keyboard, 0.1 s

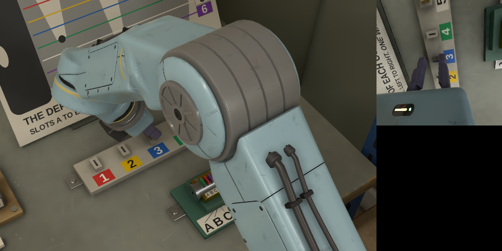R -40 728 598, 41 87 28, 55 0 -83, 26. Camera 770, 2 77 64, 100 -3 0

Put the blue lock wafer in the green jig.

> r1 x26
